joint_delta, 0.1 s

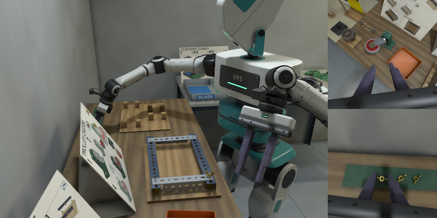R joints 71 69 -81 77 -117 61 52, 567 -575 29, 38 -28 -88, -59 -81 1, 34. L joints 77 63 -46 113 -110 107 53, 504 364 270, 48 13 -87, 26 -97 0, 43. Torso joints 376. Base. Camera 1032 738 728, -52 -75 -41, -82 58 -2

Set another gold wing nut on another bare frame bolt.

R506505503510500511501466 L500501500500500500500500 B500500500
